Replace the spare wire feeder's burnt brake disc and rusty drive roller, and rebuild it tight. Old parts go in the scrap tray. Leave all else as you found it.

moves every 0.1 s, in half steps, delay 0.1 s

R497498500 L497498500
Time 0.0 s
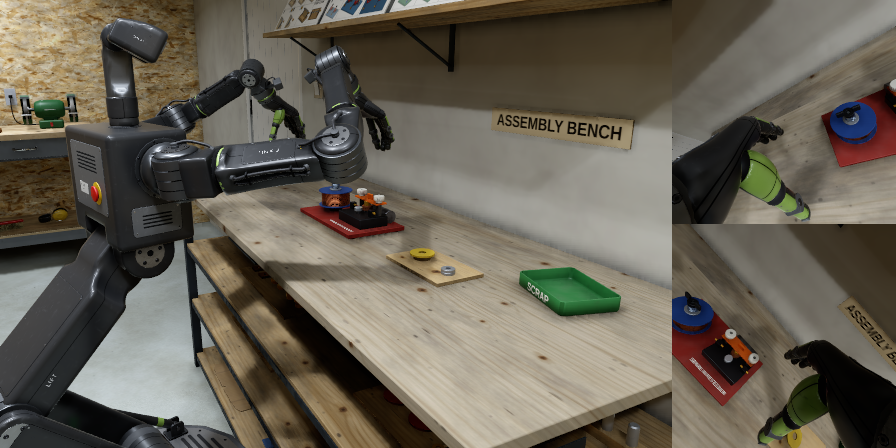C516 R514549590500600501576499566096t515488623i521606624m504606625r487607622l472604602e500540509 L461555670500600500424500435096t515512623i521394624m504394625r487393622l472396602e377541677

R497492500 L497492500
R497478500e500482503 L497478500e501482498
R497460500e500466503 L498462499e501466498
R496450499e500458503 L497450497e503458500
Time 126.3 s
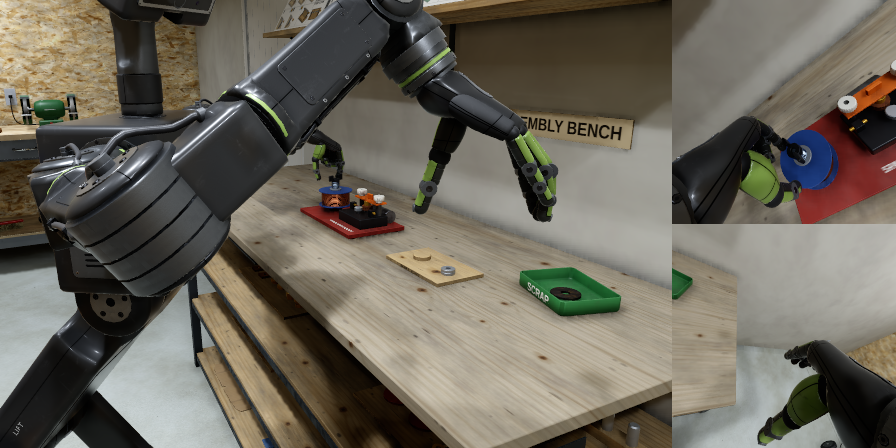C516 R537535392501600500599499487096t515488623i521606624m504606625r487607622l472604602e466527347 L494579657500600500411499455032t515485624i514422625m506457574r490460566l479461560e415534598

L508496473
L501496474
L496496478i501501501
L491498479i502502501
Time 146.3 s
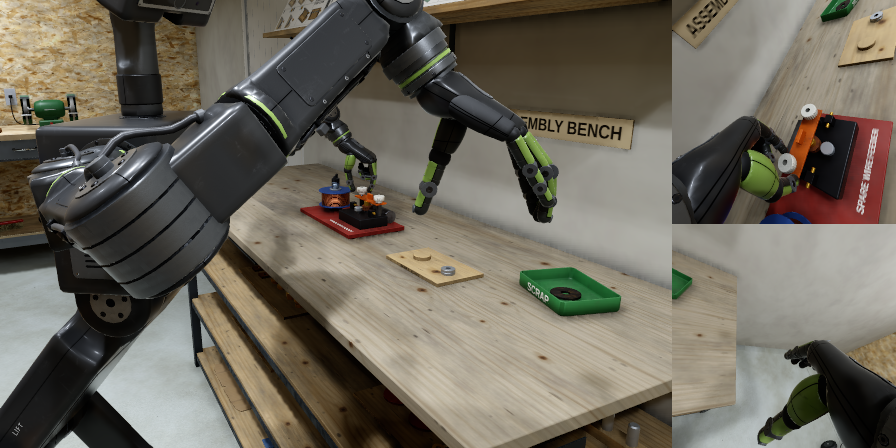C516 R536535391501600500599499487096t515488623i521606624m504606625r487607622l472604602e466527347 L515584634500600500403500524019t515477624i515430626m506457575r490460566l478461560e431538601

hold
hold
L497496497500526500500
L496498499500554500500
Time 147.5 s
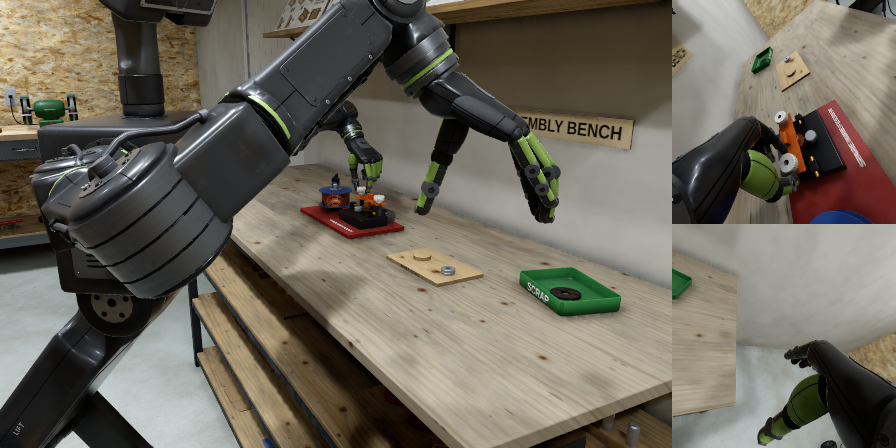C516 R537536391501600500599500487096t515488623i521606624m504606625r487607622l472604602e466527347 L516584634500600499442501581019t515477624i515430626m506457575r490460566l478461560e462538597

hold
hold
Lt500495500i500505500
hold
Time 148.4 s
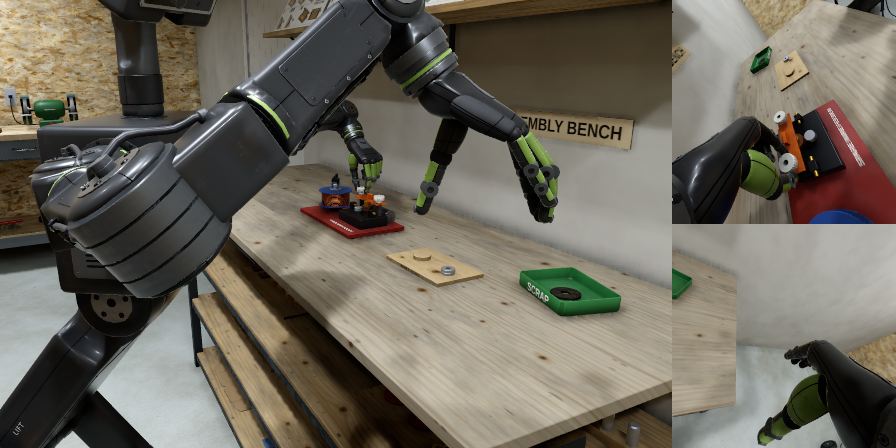C516 R537536392501600500599499487096t515488623i521606624m504606625r487607622l472604602e466527347 L516584634500600500442500582012t515472624i516435625m506457573r490460565l479461559e462538597

Lm500500497r500500497l501499497
Lm500500497r500500497l501499497
Lm500500497r500500497
Lm500500497r500500497l500500498
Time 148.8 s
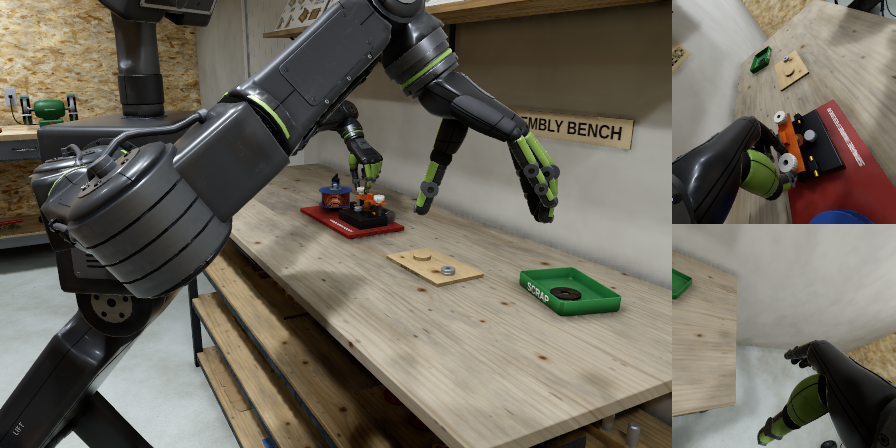C516 R537536392501600500599499487096t515488623i521606624m504606625r487607622l472604602e466527347 L516584634500600500442500582011t515472624i515435625m507457569r490460561l479460555e462538597

hold
Lm500500497r500499497l500500498
L496496499
Lm500500497l500499498
Li502514496m500500497r499499498
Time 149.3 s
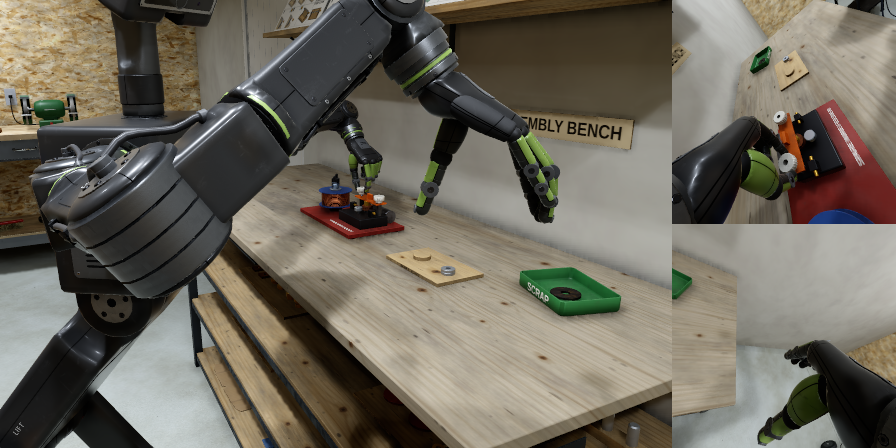C516 R537536392501600500599499487096t515488623i521606624m504606625r487607622l472604602e466527347 L516584634500600500442500582011t515472624i515435625m507456565r490459558l479460552e462538597

hold
Lm500499499r500499499l500499499
hold
L496496499500488500500
L496496499500468500500t502488497r500499499
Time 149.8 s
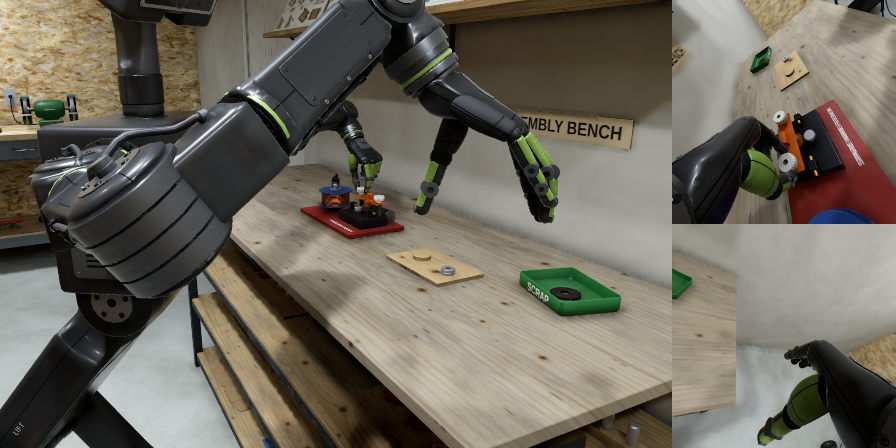C516 R537536392501600500599499487096t515488623i521606624m504606625r487607622l472604602e466527347 L516584634500600500441500581012t515471624i515435625m507456563r490458556l478459551e460538598

L496496499500454500500
L494496498500444500500
Re502498501 L496496499500430500500e399504510
L497496497501418498500
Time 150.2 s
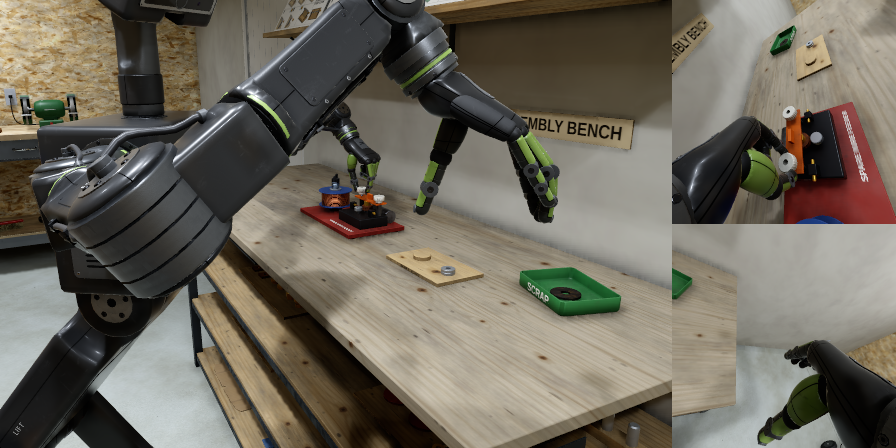C516 R537536392501600500599499487096t515488623i521606624m504606625r487607622l472604602e466527347 L516584634499600500417499555011t514471624i515434625m507456563r490457556l478459551e440538601

L497496497501414498500
L497496497501414498500
L497496497500414500500e443486493
L497494497500416500500
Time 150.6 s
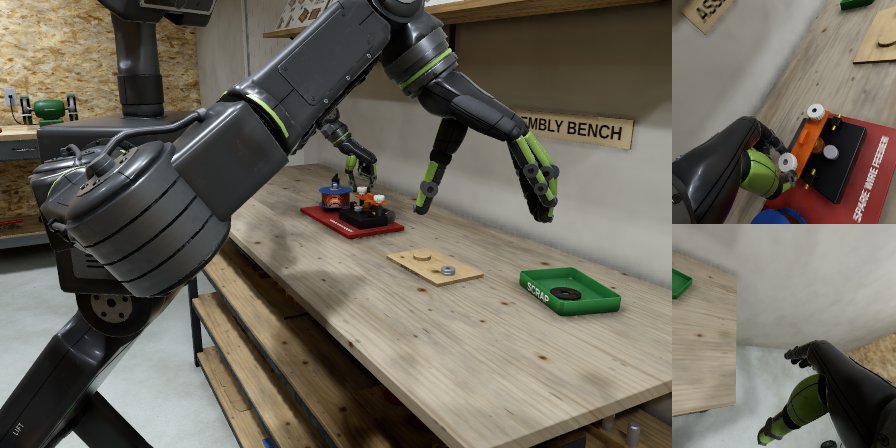C516 R537536392501600500599499487096t515488623i521606624m504606625r487607622l472604602e466527347 L516584634499600500400499503011t515471624i515434625m507456563r490457556l478459551e427537600

L497496497501420498500
L497494497501420498500
L497494497501418498500
L498494499500416500500e526496504
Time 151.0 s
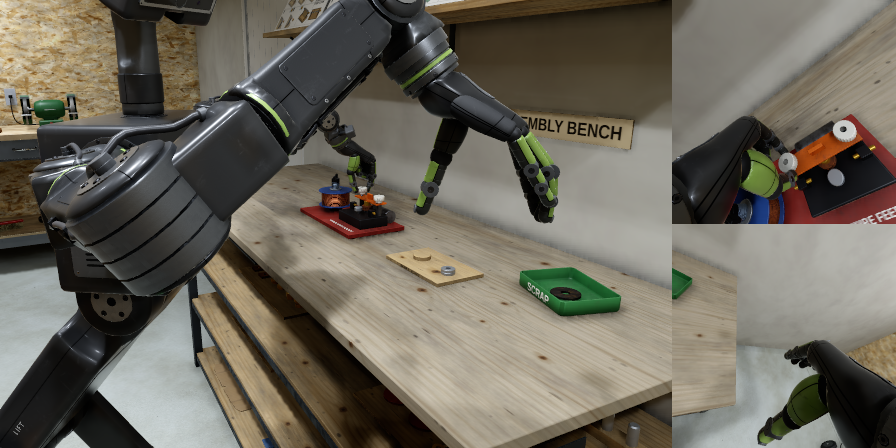C516 R537536392501600500599499487096t515488623i521606624m504606625r487607622l472604602e466527347 L516584634500600499420499440011t515471624i515434625m507456563r490457556l478459551e423531599

L498494499502414501500
L498494499502412501500
L500496497502412501500
L501498498502414501500
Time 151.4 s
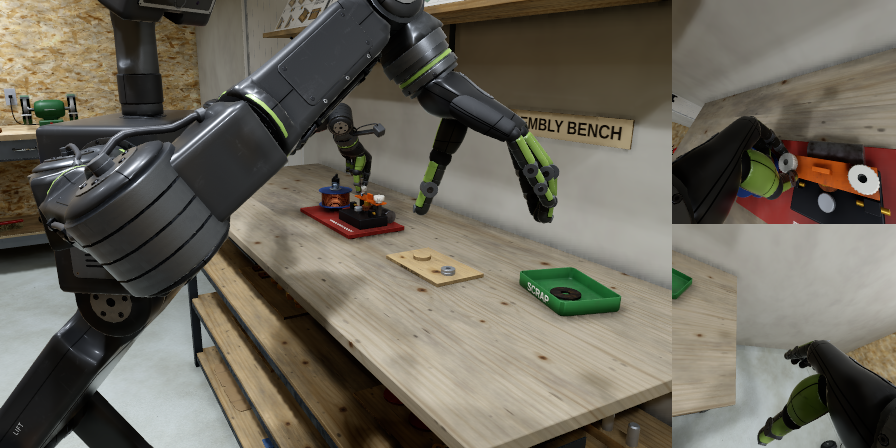C516 R537536391501600500599499487096t515488623i521606624m504606625r487607622l472604602e466527347 L515583634500600499472499404011t516471624i515434625m507456563r490457556l478459551e433533601

L501498498502414501500
L500496497502418501500
L498496496502446501500
hold
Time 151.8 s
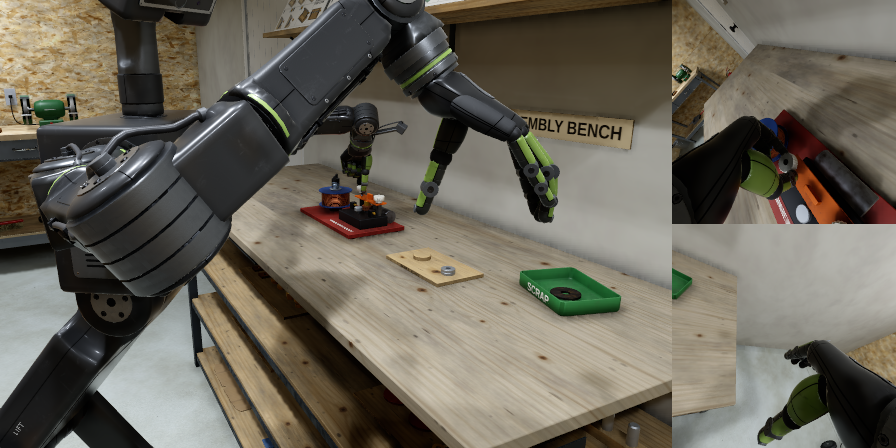C516 R537536392501600500599499487096t515488623i521606624m504606625r487607622l472604602e466527347 L516583634500600500531500405011t516471624i515434625m507456563r490457556l478459551e447537600

L497498497500496500500
hold
hold
hold
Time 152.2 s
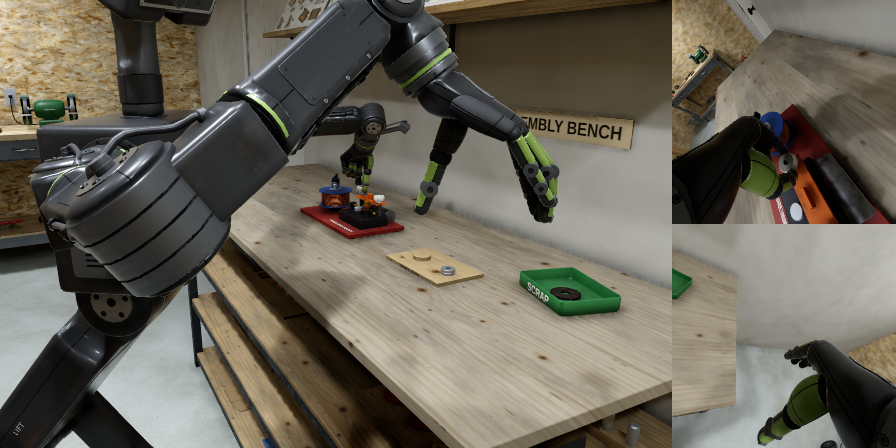C516 R537536392501600500599499487096t515488623i521606624m504606625r487607622l472604602e466527347 L516583634500600500535500406011t516471624i515434625m507456563r490457556l478459551e448537600

hold
L498498499t499488497
L500498500
hold
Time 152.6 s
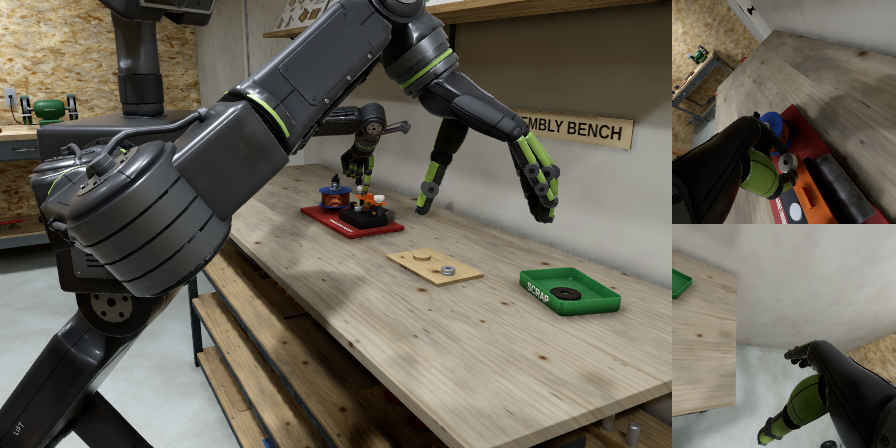C516 R537536392501600500599499487096t515488623i521606624m504606625r487607622l472604602e466527347 L516584634500600500535500406012t515471624i515434625m507456563r490457556l478459551e448537600

hold
hold
L507480501500508500500
L516468503500518500500
